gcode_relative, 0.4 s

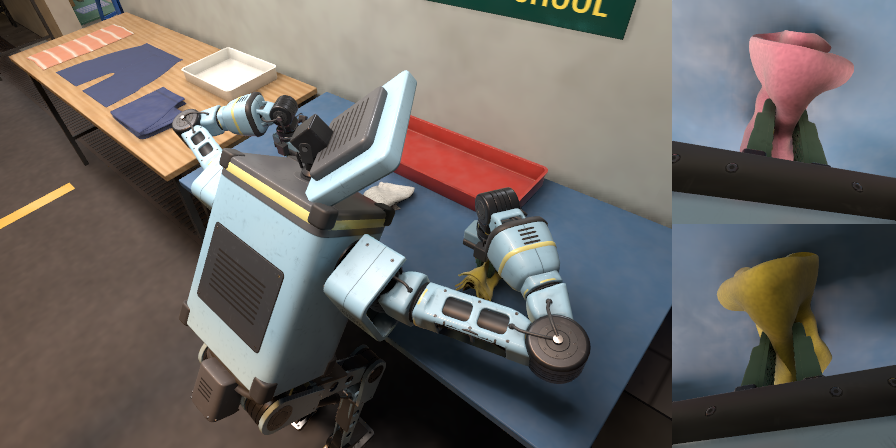R 353 -345 65, 1 0 -100, 2 -100 0, 18. L 340 338 63, -1 0 -100, 5 -100 0, 18. Base. Camera -331 -651 945, 45 56 -70, 70 -71 -11

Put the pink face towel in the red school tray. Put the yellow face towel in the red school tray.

T1 G91 G1 X10.6 Y5.5 Z30.0 A0.0 B0.0 C0.0 S9.8
T2 G91 G1 X11.3 Y-5.6 Z30.4 A-0.1 B-0.1 C-0.1 S9.1
